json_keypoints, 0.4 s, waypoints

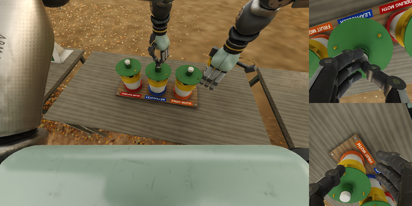R 444 -257 272, 0 1 -100, -76 64 0, 53, tips 0 -36 145, 23 35 147, 0 34 147, -23 35 146. L 592 -23 252, -1 0 -100, 50 86 0, 0, tips 0 9 145, 23 -4 147, 0 -6 147, -23 -3 146. Base. Head 0 60. Camera 121 -2 626, 50 0 -87, 0 -100 0
{"right": {"points": [444.0, -257.7, 392.4, 472.0, -280.5, 272.3, 416.3, -233.5, 272.5], "thumb": [0.0, -36.2, 145.0], "index": [23.0, 34.6, 146.5], "middle": [0.0, 34.4, 146.7], "ring": [-23.0, 34.6, 146.5]}, "left": {"points": [593.1, -23.7, 372.0, 597.4, -14.7, 252.0, 587.3, -32.0, 252.0], "thumb": [0.0, 9.2, 144.7], "index": [23.0, -4.2, 146.6], "middle": [0.0, -5.6, 146.9], "ring": [-23.0, -3.1, 146.3]}, "base": [0.0, 0.0, 0.000], "head": [-0.001, 1.048]}

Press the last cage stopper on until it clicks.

{"right": {"points": [443.9, -257.6, 392.4, 471.9, -280.4, 272.2, 416.0, -233.3, 272.5], "thumb": [0.0, -35.9, 145.1], "index": [23.0, 34.1, 146.6], "middle": [0.0, 34.7, 146.7], "ring": [-23.0, 34.2, 146.5]}, "left": {"points": [592.6, -22.6, 357.8, 597.1, -13.7, 237.8, 587.0, -31.0, 237.8], "thumb": [0.0, -1.1, 140.5], "index": [23.0, 0.9, 144.2], "middle": [0.0, 0.7, 144.6], "ring": [-23.0, 1.4, 144.2]}, "base": [0.0, 0.1, 0.000]}
